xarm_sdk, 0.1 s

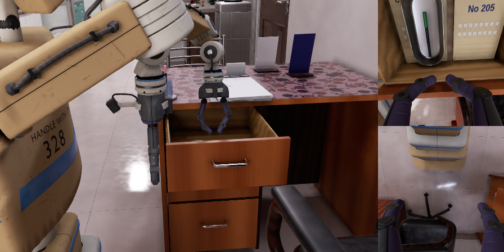R 283 25 243, 0 0 -100, 0 100 0, 126, tips 0 -74 146, 0 74 147. L 463 383 159, 1 -17 -99, 100 -1 1, 15, tips 0 16 146, 0 -16 146. Camera 303 -669 585, 7 93 -36, 100 -8 -2
right.set_servo_cartesian([283.2, 25.0, 242.9, -179.8, -0.2, 180.0])
right.set_gripper_position(850)
right.move_thumb(0.0, -74.4, 146.1)
right.move_index(0.0, 73.6, 146.7)
left.set_servo_cartesian([462.8, 383.3, 158.9, 179.6, 9.9, 89.3])
left.set_gripper_position(101)
left.move_thumb(0.0, 16.0, 145.6)
left.move_index(0.0, -15.6, 146.1)

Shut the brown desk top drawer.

right.set_servo_cartesian([283.3, 24.9, 243.0, -179.9, -0.1, 180.0])
left.set_servo_cartesian([478.4, 331.7, 170.9, 179.8, 10.1, 89.3])
left.set_gripper_position(100)
left.move_thumb(0.0, 16.0, 145.5)
left.move_index(0.0, -15.6, 145.9)
